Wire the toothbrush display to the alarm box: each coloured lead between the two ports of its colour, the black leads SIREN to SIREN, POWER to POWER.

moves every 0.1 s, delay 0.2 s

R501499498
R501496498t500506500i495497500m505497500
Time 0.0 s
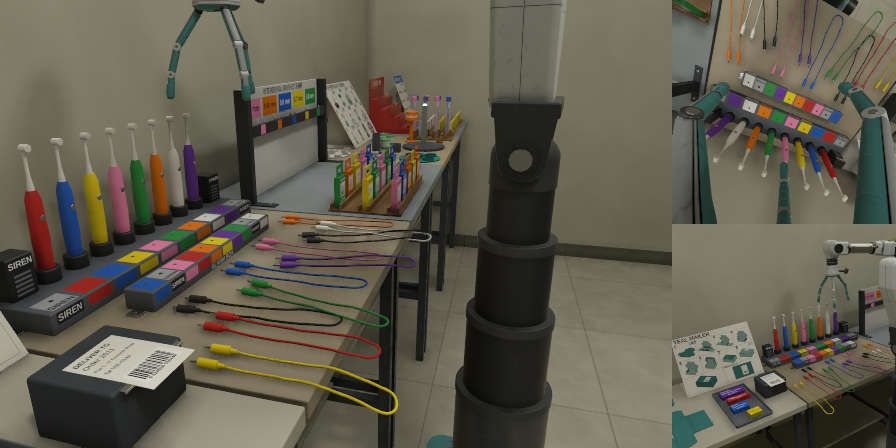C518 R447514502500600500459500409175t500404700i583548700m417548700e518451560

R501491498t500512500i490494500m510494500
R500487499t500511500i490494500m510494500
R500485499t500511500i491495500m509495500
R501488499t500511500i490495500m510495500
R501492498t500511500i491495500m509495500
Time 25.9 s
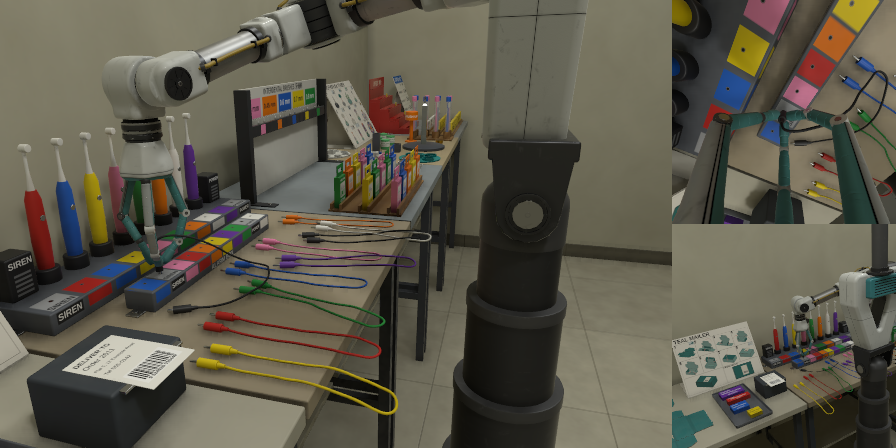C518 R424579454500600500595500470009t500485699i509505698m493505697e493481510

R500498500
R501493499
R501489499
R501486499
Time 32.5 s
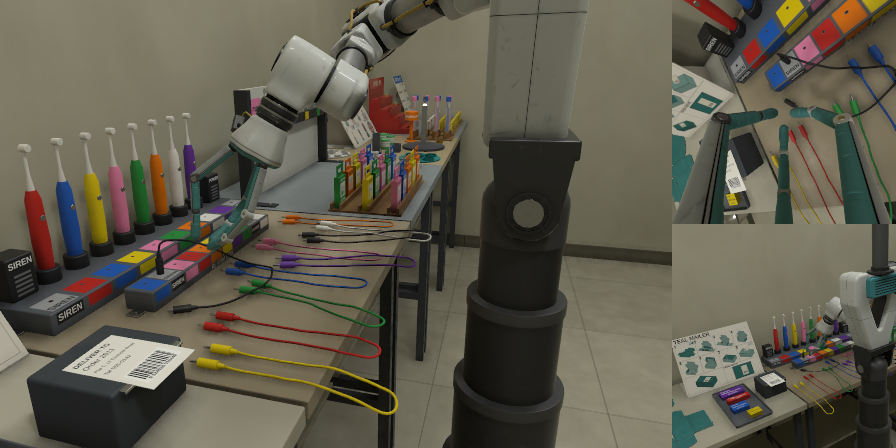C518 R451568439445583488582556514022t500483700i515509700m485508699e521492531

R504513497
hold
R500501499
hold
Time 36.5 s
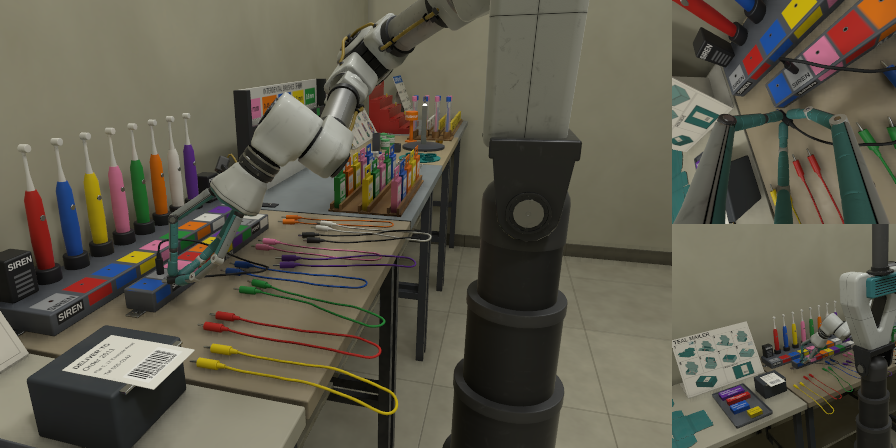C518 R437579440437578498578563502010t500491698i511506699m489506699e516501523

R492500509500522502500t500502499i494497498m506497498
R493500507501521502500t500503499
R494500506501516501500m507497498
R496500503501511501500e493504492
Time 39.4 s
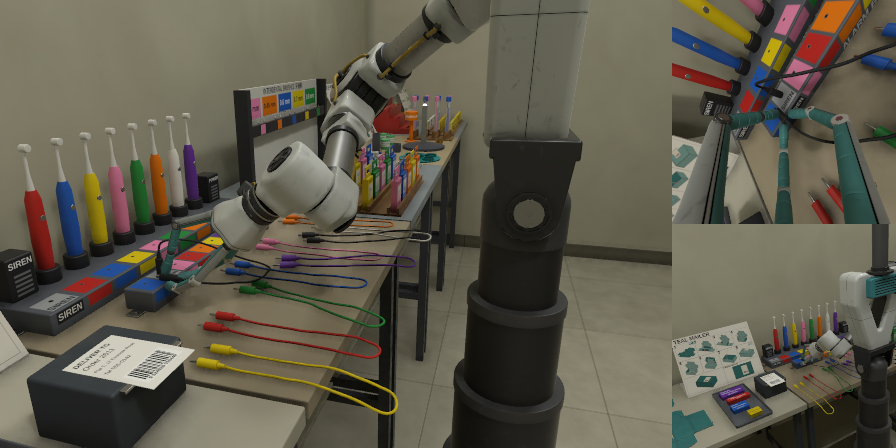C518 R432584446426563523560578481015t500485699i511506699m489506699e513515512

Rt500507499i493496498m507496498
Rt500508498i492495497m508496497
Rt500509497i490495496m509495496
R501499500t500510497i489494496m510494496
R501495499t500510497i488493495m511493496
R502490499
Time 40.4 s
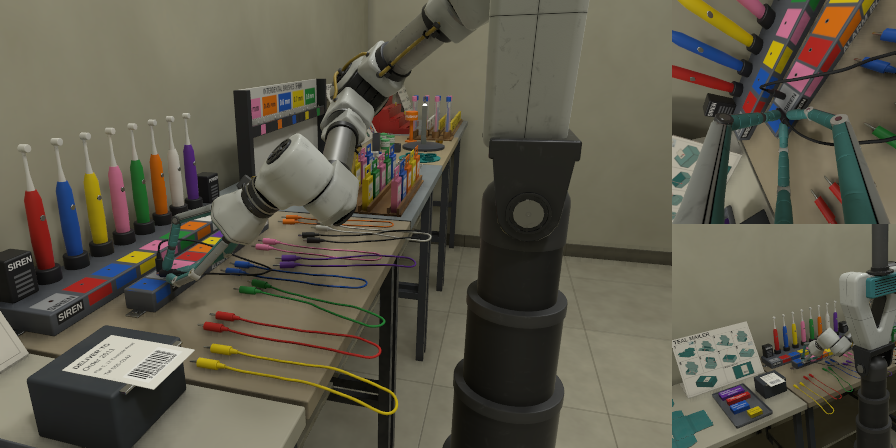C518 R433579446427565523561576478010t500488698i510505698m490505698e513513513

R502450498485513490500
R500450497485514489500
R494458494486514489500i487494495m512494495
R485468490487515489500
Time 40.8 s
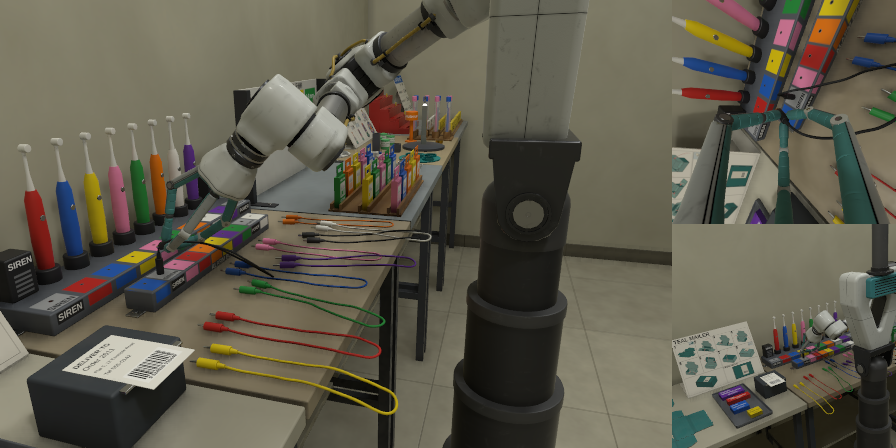C518 R434564446438576520564563457010t500488698i510505698m491505698e510507515

R474481487488516488500
R465491484489517488500
R461498483490517487500
R459499482490517488500
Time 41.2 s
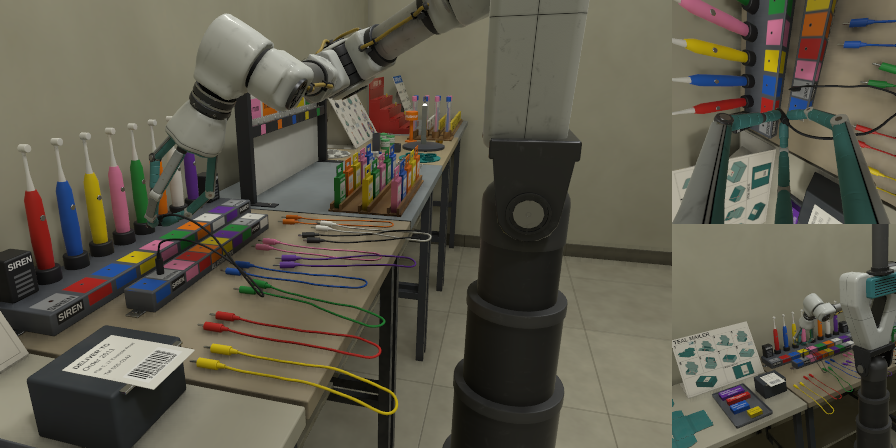C518 R426557442456588518561544434010t500488698i510505698m491505698e502504510

R459500482490517488500
R460500482491518488500
R460501483491518488500
R460500483491517489500t500507498m513495495
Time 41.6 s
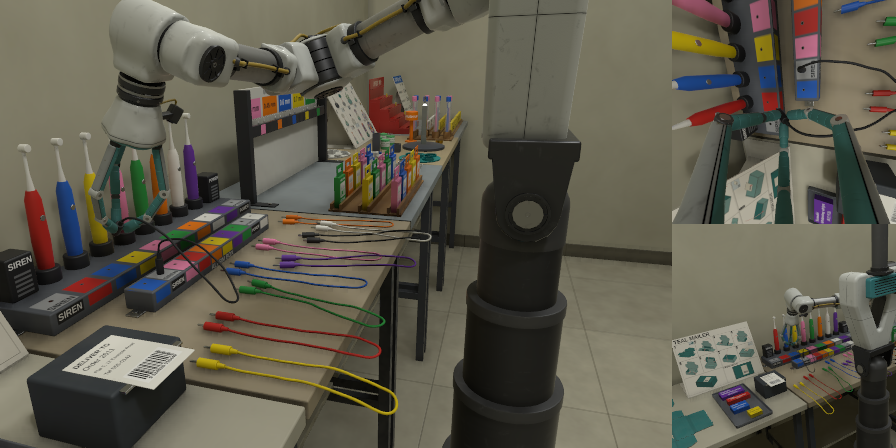C518 R414558436471595515552529420010t500488698i510505698m491505698e491502496

R460501484490517489500
R460501484490517489500
R461501485491517489500
R465501486492515490500
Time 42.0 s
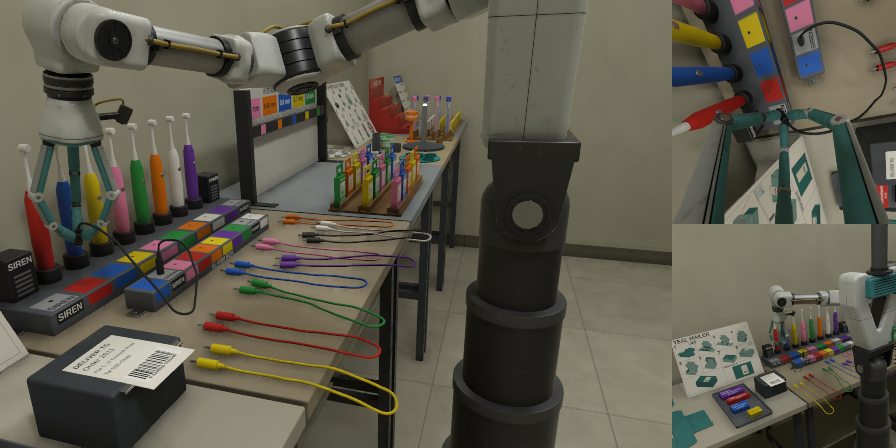C518 R401559430488599508537512408010t500488698i510505698m491506698e482498480

R473500489494511493500i486495495
R483500493496508496500
R492500496
R497500499499502500500
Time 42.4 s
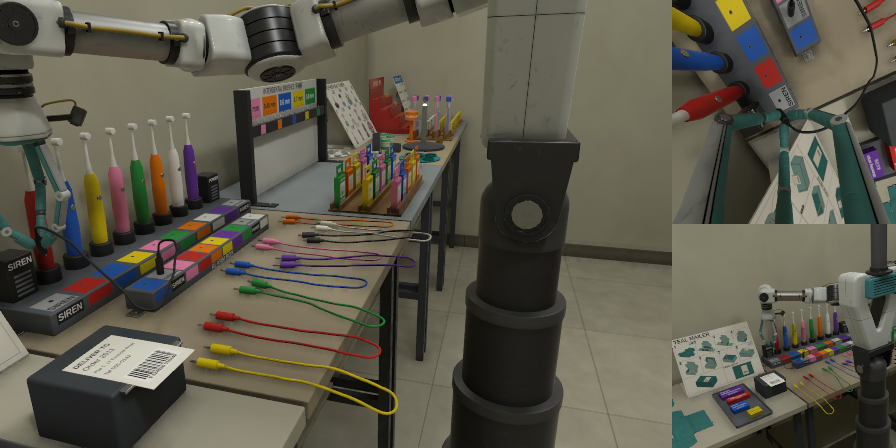C518 R391560426500600501524501403010t500488698i509506698m491506698e475492464

hold
hold
hold
R502503499t500506498i488495495m511496496
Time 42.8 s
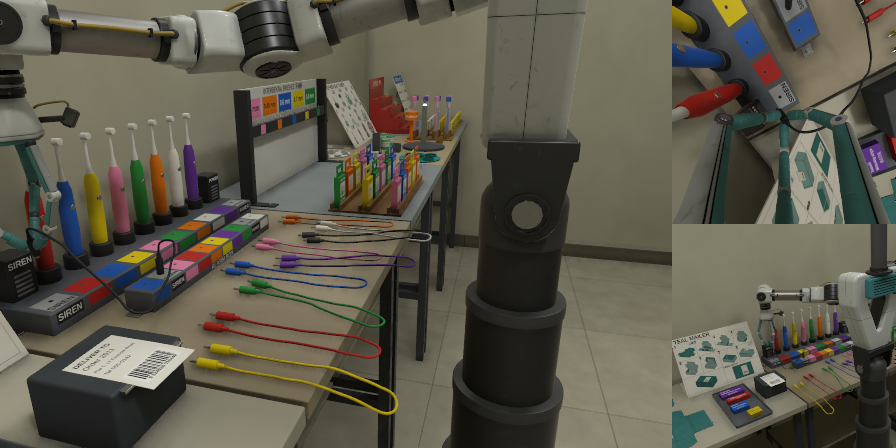C518 R390560426500600500522500402010t500488698i509506698m491506698e475492463

R502509499t500504499i490496497m509497497
R503520498t500503499i492497497m508498497
R503529498t500502500m507498498
R504533498t500501500i493498498m506498498
R503531499501500500500
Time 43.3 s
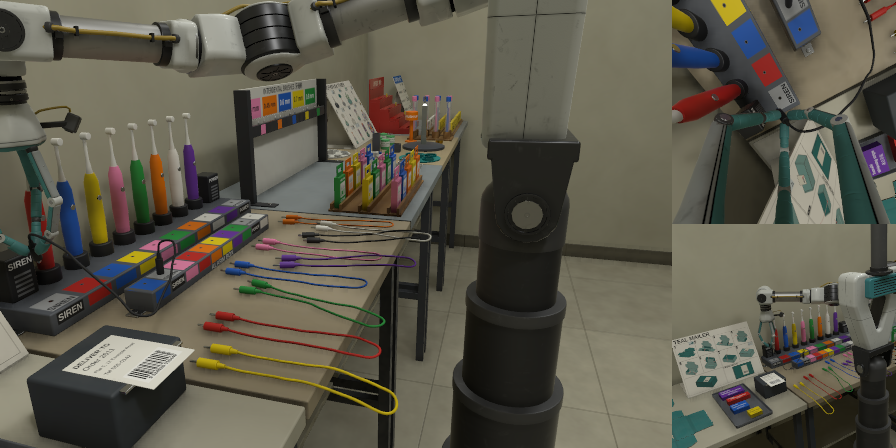C518 R390565426500600500522500402011t500488698i510506698m491506698e476494462

R503525498i494498498
R502519499m505498498
R501514499t500501499
R501510500m505499498
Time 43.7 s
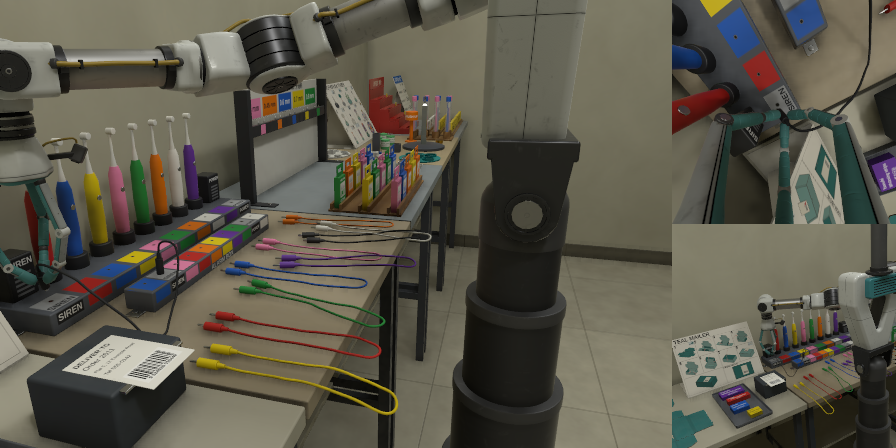C518 R391575425500600500522500402011t500487699i510506698m491506698e477498459

R500503502t500501500
R500498505
R499497508
R499497509
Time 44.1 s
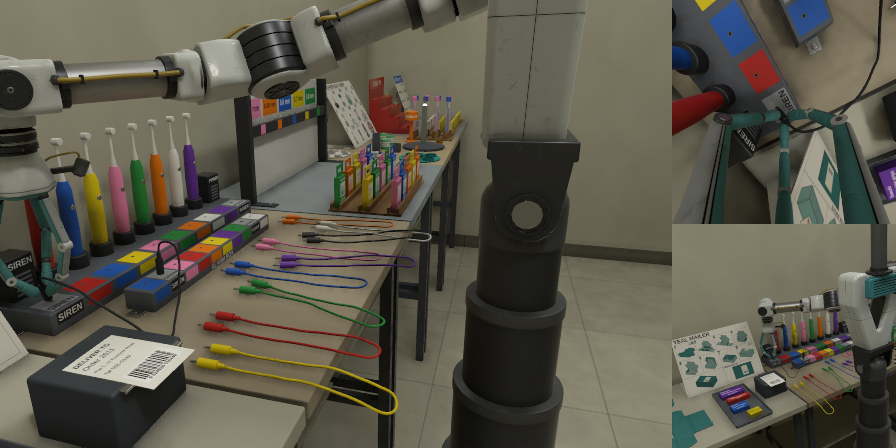C518 R391578426500600500522500403012t500487699i510506698m490507698e477499459

R498498509m504498499
R499499508i495499498
R501500502t500504498i497497499m503496499
R502500496t500504499
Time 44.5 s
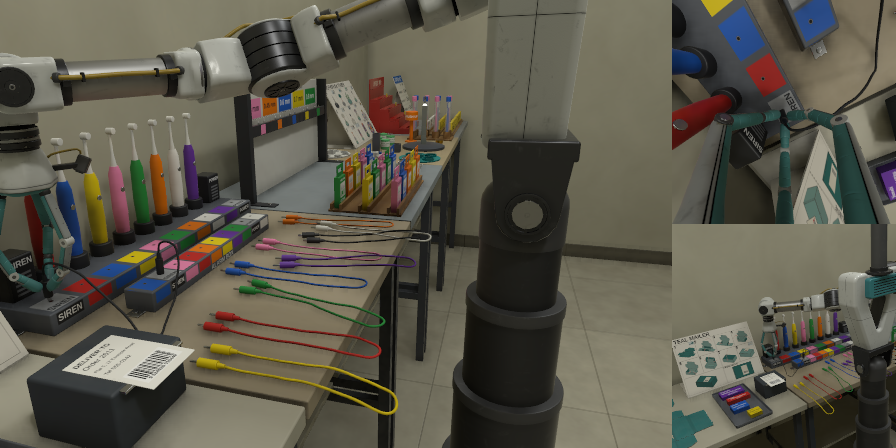C518 R390578429500600500522500403010t500487699i509506698m492507697e477499460

R502500495
R502500497
R501501500t500504499
hold
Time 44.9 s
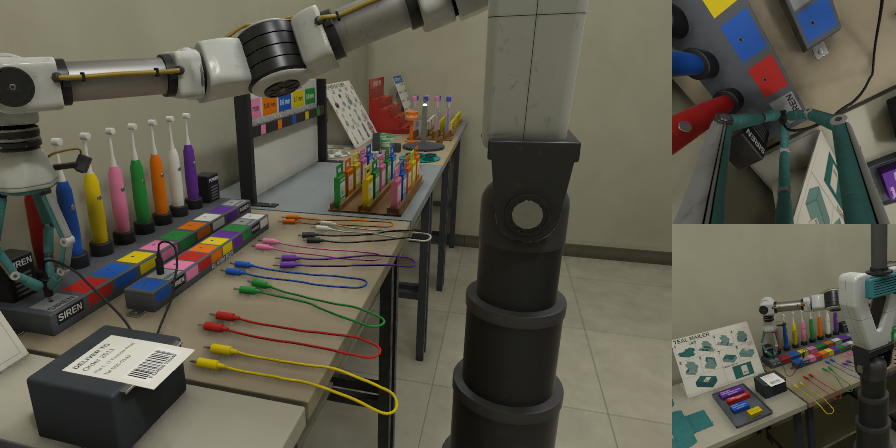C518 R390578429500600500522500402010t500487699i509505698m491506698e477499460

hold
hold
hold
hold
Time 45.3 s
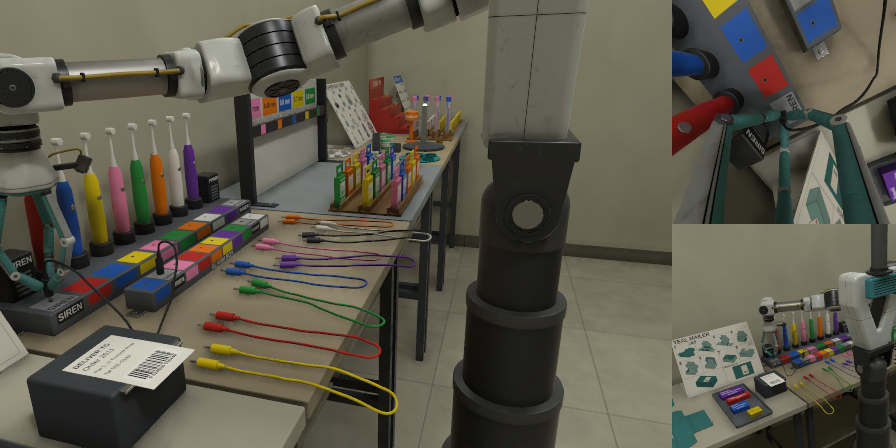C518 R390578429500600500522500402009t500488699i509505698m491506698e477499460

Rt500506498i494496498m506496498
Rt500512496i487492495m513492495
R502502497t500517493i480488491m520488491
R503503496t500517493i480488491m520487491
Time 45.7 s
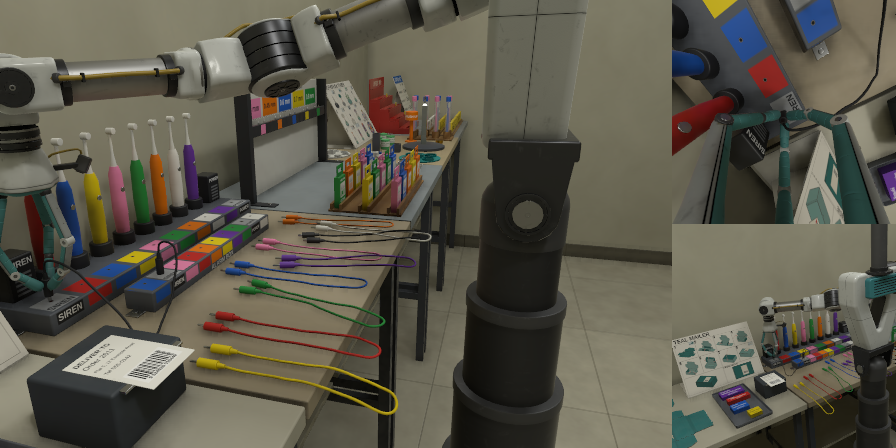C518 R390578429500600500522500402009t500488699i508505698m492506697e477499460

R504504497
R504504500
R502504502
R499504503
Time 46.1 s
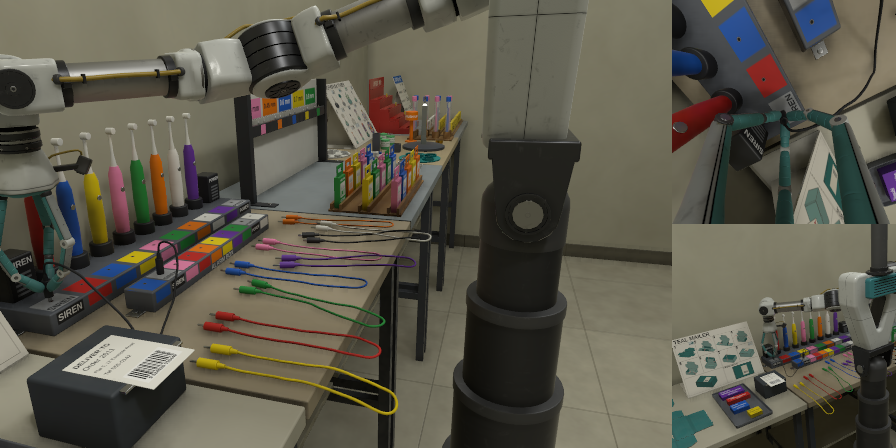C518 R391578429500600501522501403007t500489697i508506698m493506697e477499460

R498504501
R498504498
R500505498
R502505499
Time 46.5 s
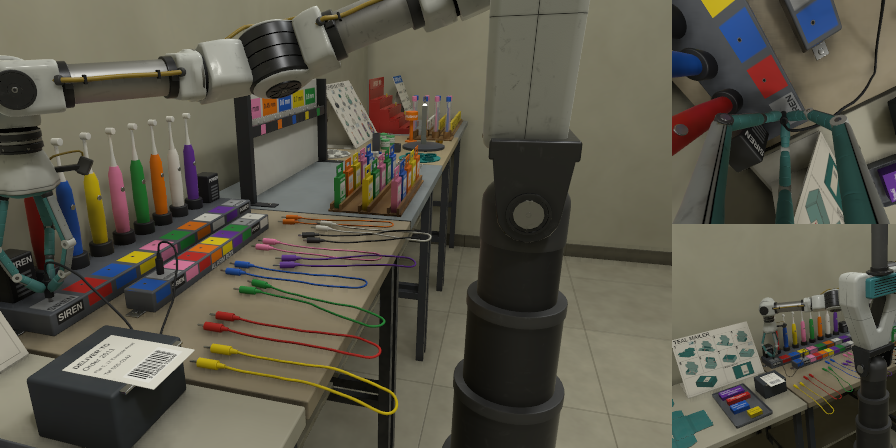C518 R390579429500600500522500402007t500490697i508506697m493506697e477499459

R503505500
hold
R502503500
R501500500
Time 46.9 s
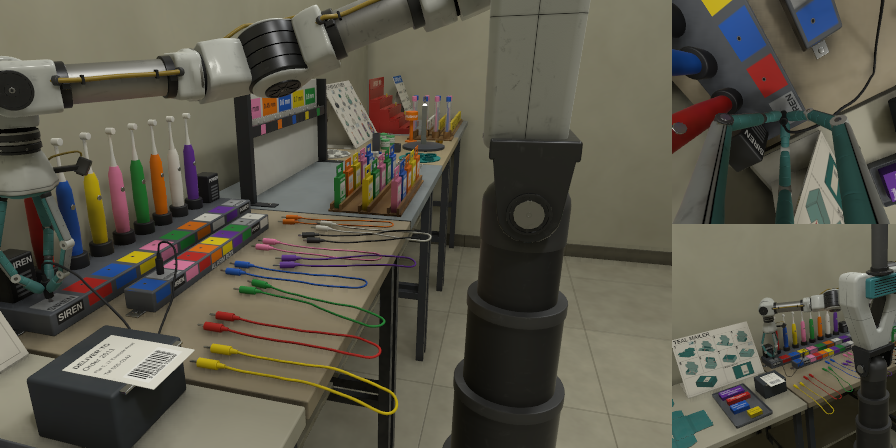C518 R390579429500600500522500402007t500490697i508506697m493506697e477499459

hold
hold
R501499499m519487491
Rt500511497i486491495m513490495
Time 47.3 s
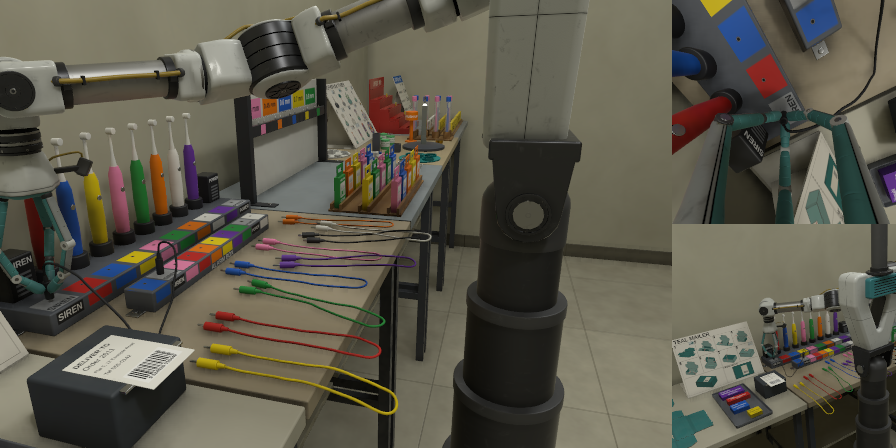C518 R390579429500600500522500402007t500490697i508506697m493506697e477499460

Rt500501500i498497499m502497499
R501499500t500495502i505502502m494501502
R501499500t500495502i507503502m493502502
R501498500t500495501i506503502m493502502
R501493499t500498500i503501500m497501500e498494502
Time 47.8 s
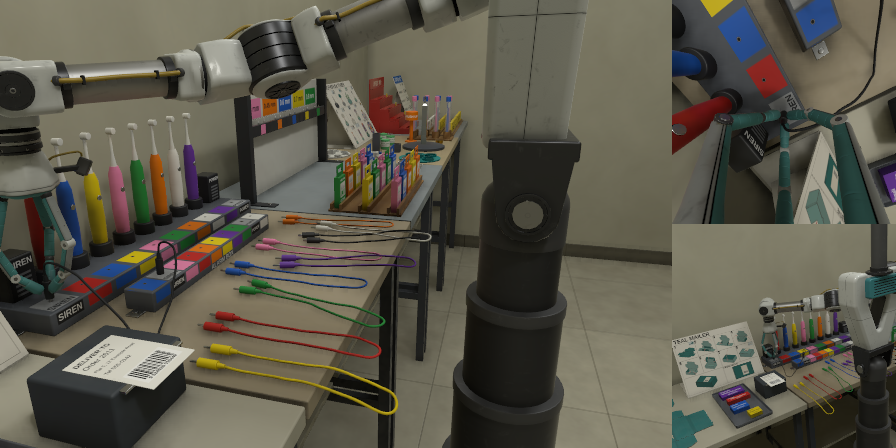C518 R390579429500600500522500402016t500485700i512507699m488507699e477499460

R501488499i500500499m500501500
R501487499t500501500i499500500m501500500
R502489499
R501493498
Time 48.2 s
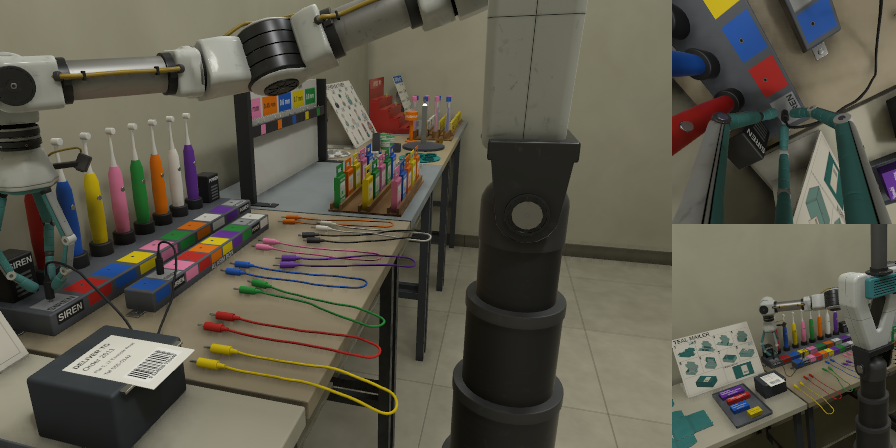C518 R390576429500600500522501402021t500483700i514508699m485509700e477498462

hold
R501498498
Rt500503500i497498500m503498500
Rt500506500i495497500m505497500
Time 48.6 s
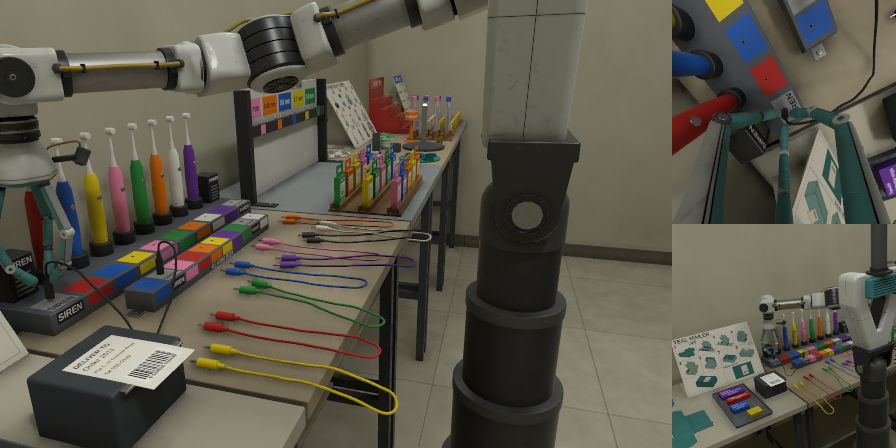C518 R390575429500600500522500402020t500484700i514508700m486508700e477497462

Ri495497500
Rt500506500i495497500m505497500
Rt500506500i495497500m505497500
Rt500506500i495497500m505497500
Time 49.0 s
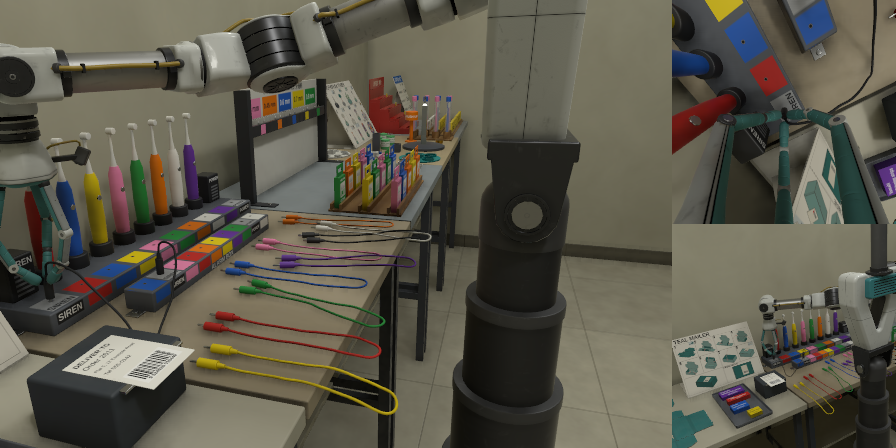C518 R390575429500600500522500402006t500491700i508505700m492505700e477497462

Rt500502499i498498499m502499499
R501499499t500507497i491494496m508495496
Rt500512495i486491493m514492494
Rt500514495i483489492m516491493
hold
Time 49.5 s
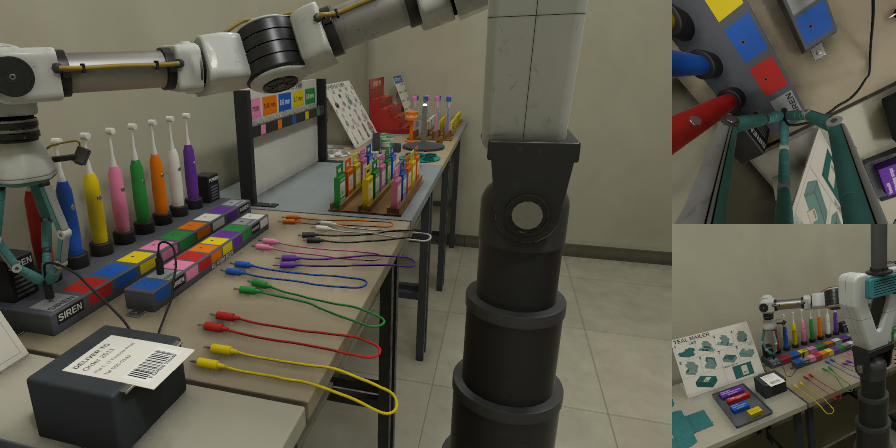C518 R390575429500600500522500402002t500493699i507505700m494504699e477497462

Rt500511496i486491494m513492495
R501499499t500509497i488492495m511493496
R502502499
R502505499
R502509499
R502513499t500511496i486491494m513493494
R503515499t500512496i485490494m514492494
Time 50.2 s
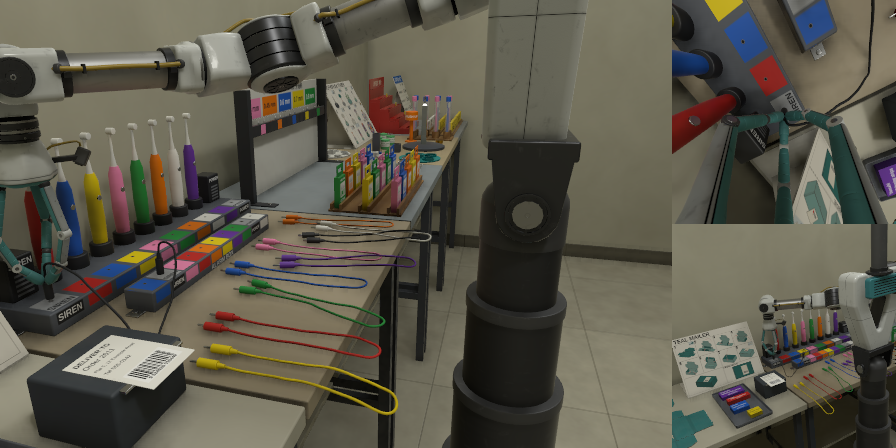C518 R390575429500600500522500403002t500494700i507505700m494503700e477497462

R503516500t500513495i484490493m515491493
R502517501t500512496
R502517501m515491494
R502517501
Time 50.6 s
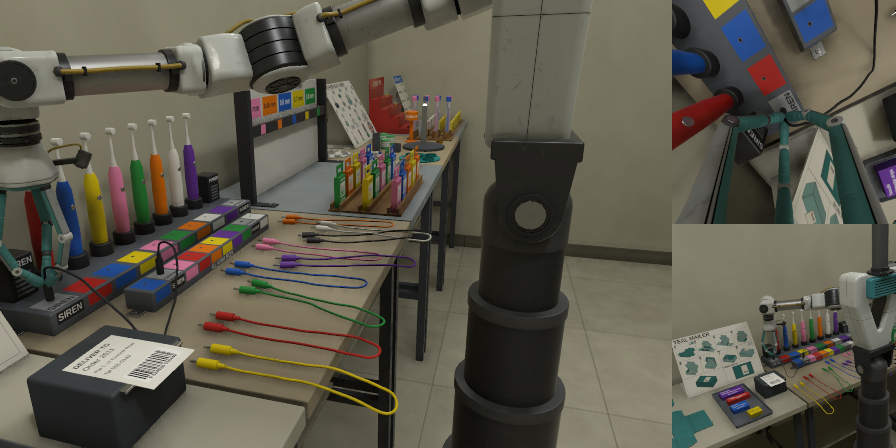C518 R391576428499600500523501403001t500495699i507505699m494504699e477498461

hold
R503510499
R502507499
R502505499
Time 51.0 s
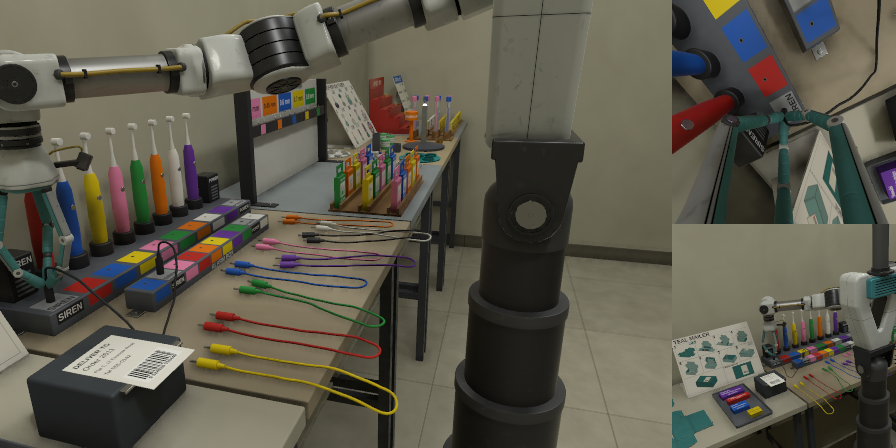C518 R390577429499600501522501403000t500494699i506504699m494503699e477498460

R502504499
hold
R502504499
hold
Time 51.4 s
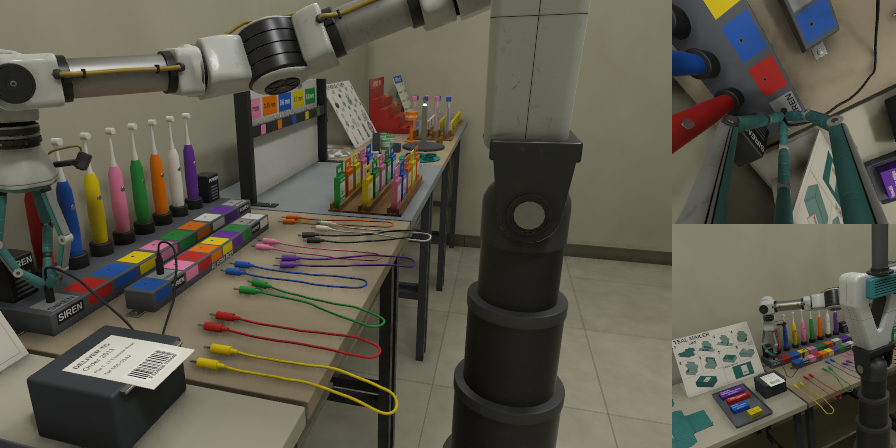C518 R390577429500600501522501403000t500494699i506504699m494503699e477498461

hold
R502501499t500510496i486492495m513493495
R502499499t500501498i495497498m504498498
Rt500492500i505502500m495504500
R502499499t500490500i508504500m491506500
Rt500490501i509504501m491506501
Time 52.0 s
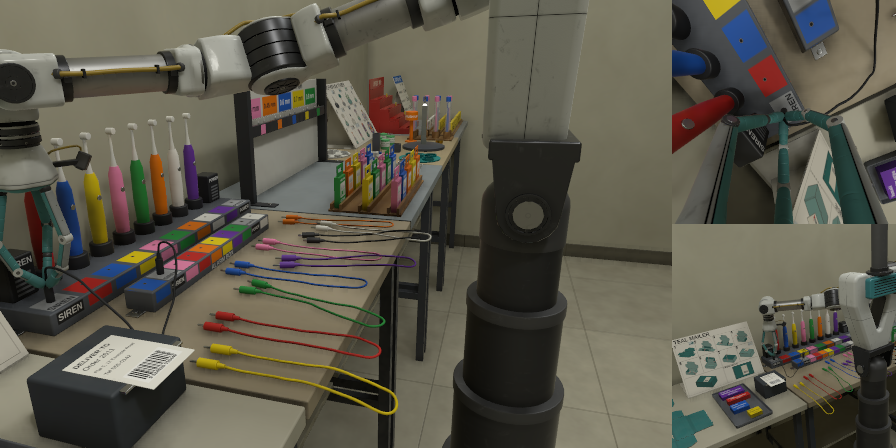C518 R390577429500600500522500403003t500492699i507505699m493503699e477498461

Rt500496501i505503501m495503501
R501498499i501501500m499501500
R501497499t500501500
R501492499
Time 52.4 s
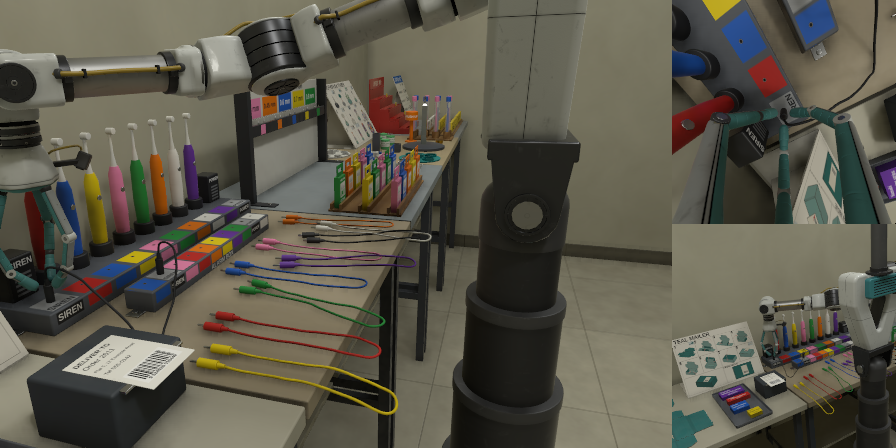C518 R391577429500600500522500402023t500482700i515509700m484509700e477498462

R501485499500499501500
R502471499500498501500
R502458499501496501500
R505446500501494502500
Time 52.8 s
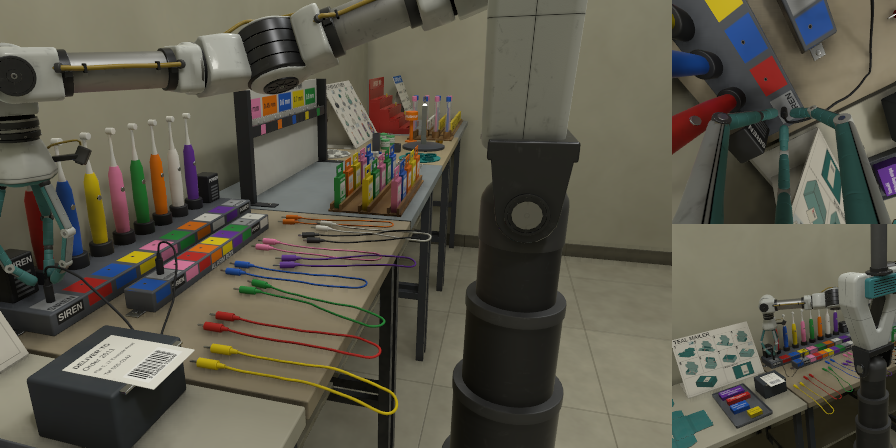C518 R390570429499600500524501403022t500483700i515509699m485509699e477497464

R511443503502492503500
R526452511503488504500e508492544
R540466520504485505500e518501558
R552483526505482505500
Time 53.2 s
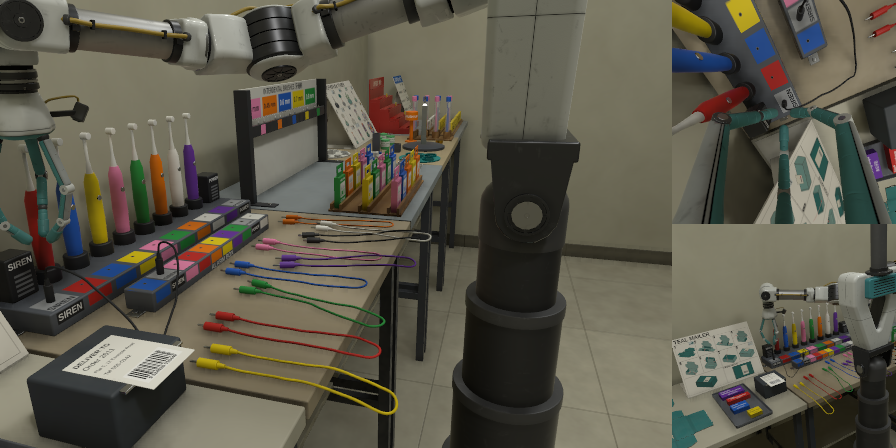C518 R393554431495600502532504405022t500483700i515509699m485509699e477492473

R557494529505481506500
R559501529506481505500
R559503529506481505500
R559503529506481505500
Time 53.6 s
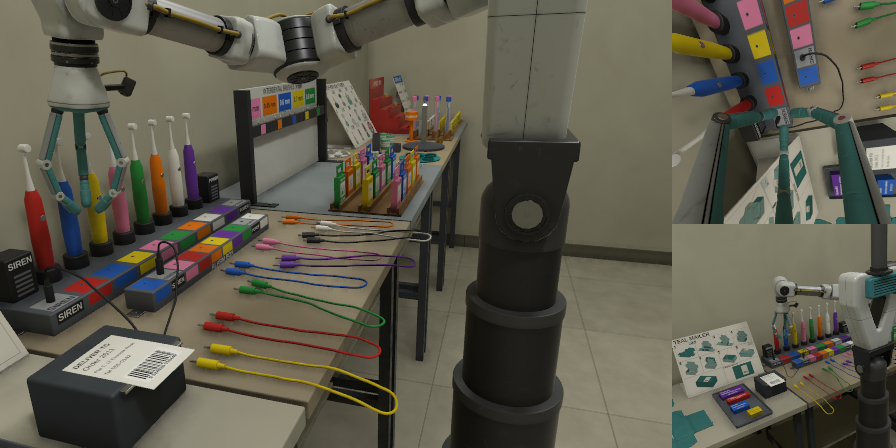C518 R414550442485599507553514416022t500483700i515509699m485509699e488497496

R559504529506481505500
R559504529506481506500
R559505529506481506500
R557508528506481506500
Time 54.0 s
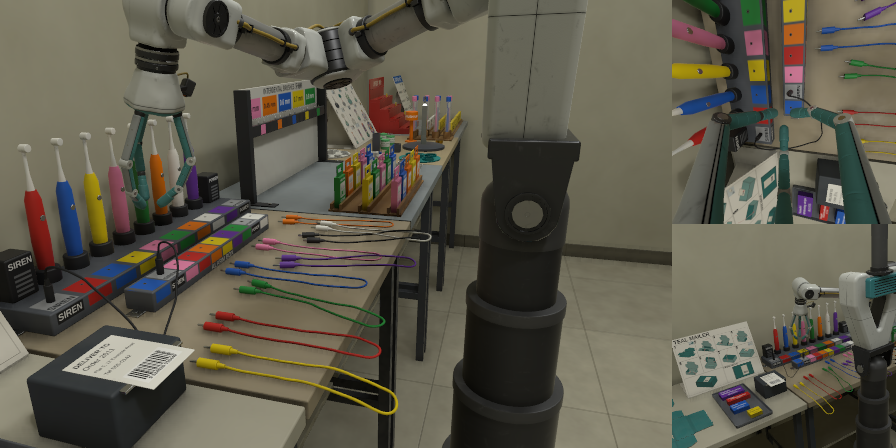C518 R431552452477597510567523430022t500483700i515509699m485509699e504500514

R555514528507481505500
R550524524508481505500
R544533521509481505500
R537540517509482505500
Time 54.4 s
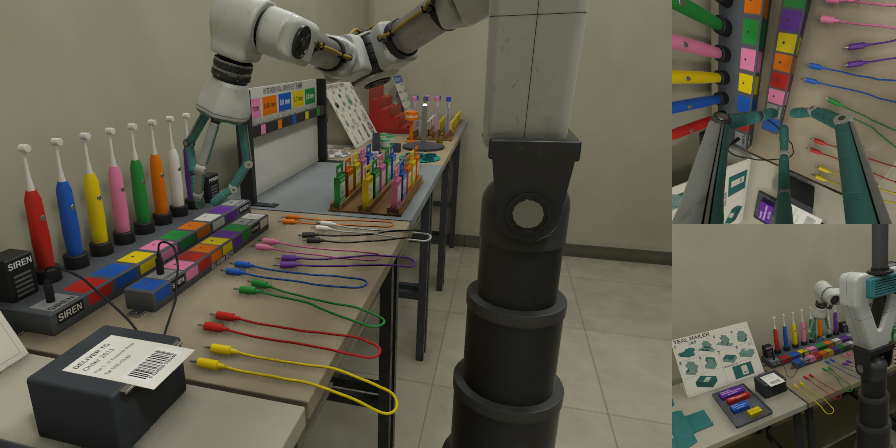C518 R449556462467594511579534449022t500483700i515509699m485509699e523500528

R529540514508484505500
R521533509506487504500
R514523505504491503500
R508512502
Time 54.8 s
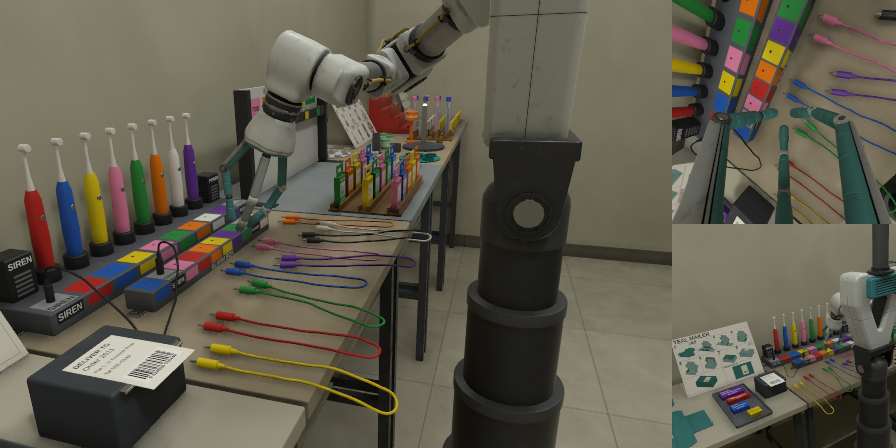C518 R460570468459590513585543471022t500483700i515509699m485509699e539503534

hold
R501500500501500500500
hold
hold
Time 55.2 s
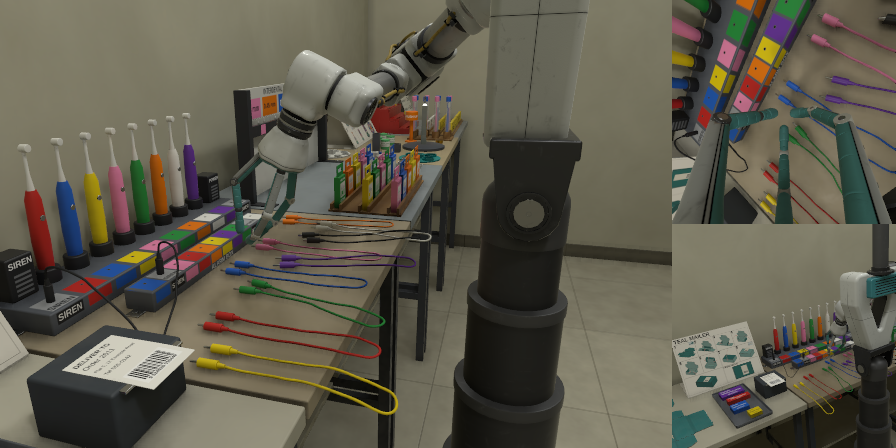C518 R461573469458590513586544474022t500483700i515509699m485509699e542504534

hold
R498503499501500502500
R496509501501500504500
R493521503502499507500
R490530505503499511500
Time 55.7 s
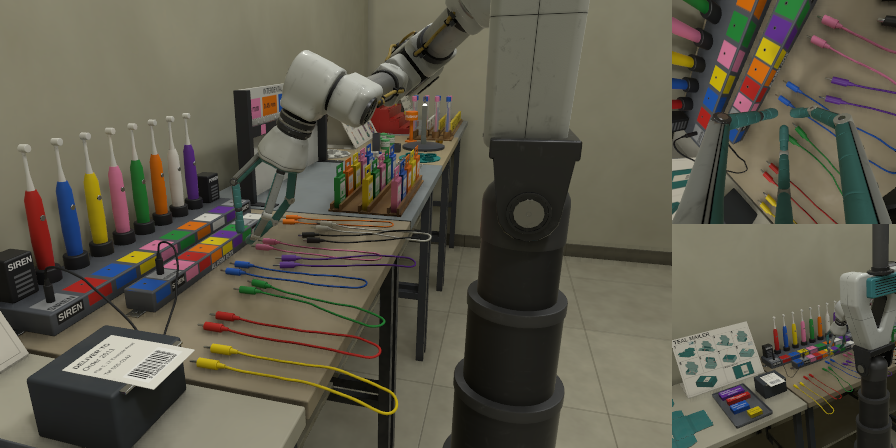C518 R461573469457589513585545474022t500483700i515509699m485509699e542505534

R488535506504499512500
R489534505504499512500
R491527504503499509500
R493520502502499506500
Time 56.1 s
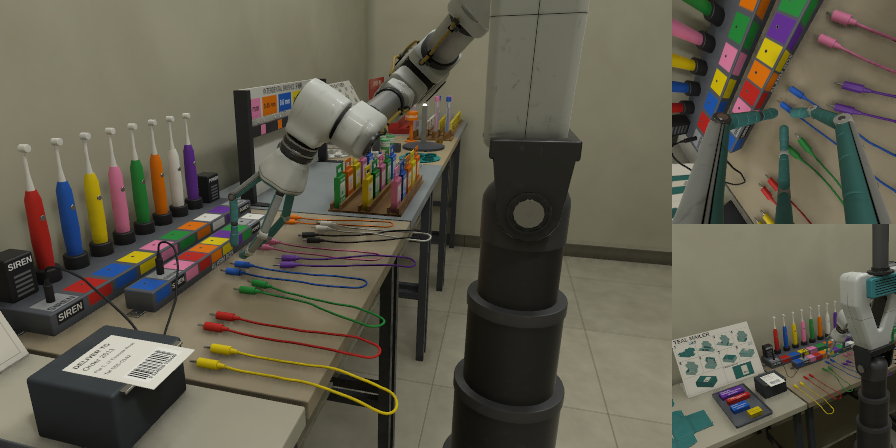C518 R456583471447583516580555476022t500483700i515509699m485509699e546510532

R495513501
R496510501
R497506500
hold
